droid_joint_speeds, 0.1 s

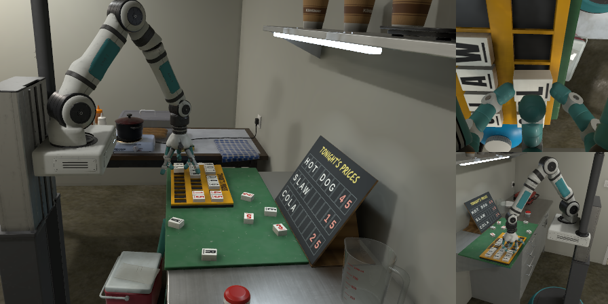R joints -38 30 122 1 29 -90, 406 272 63, 0 0 -100, -61 79 0, 96, tips 0 -119 127, 112 -36 129, 17 23 148, 13 -17 93, -26 -9 147. Torso joints 806. Base. Camera 365 -1251 653, 15 93 -32, 99 -14 5

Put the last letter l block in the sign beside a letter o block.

[0.00, 0.10, -0.01, 0.00, -0.09, 0.00, 0.49, 0.000, 0.000, 0.000, 0.000, 0.000, 0.000, 0.000, 0.000, 0.000, 0.000, 0.000, 0.000, 0.000, 0.000, 0.000, 0.000, 0.000, 0.000, 0.00]
